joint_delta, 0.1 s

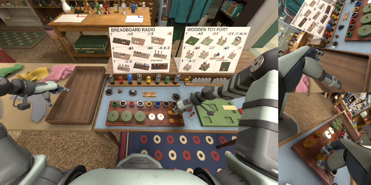R joints 125 18 -18 104 -44 -30 -99, 414 -238 811, 0 0 -100, -5 100 0, 17, tips 12 25 104, 20 55 105, 6 54 105, -9 34 49. L joints 150 11 -59 116 -62 -18 -54, 402 386 976, 0 0 -100, -86 50 0, 61, tips 12 11 103, 13 -89 104, 5 -36 62, -9 -34 55. Torso joints 670. Base. Camera 126 1 1397, 59 1 -80, 2 -100 0

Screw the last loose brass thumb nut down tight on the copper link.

R549537494615550697631486t502517495i499493498m499491497r500501499 L499500501499500500501501t500500500i500499500m500500500r500500500 B500500500
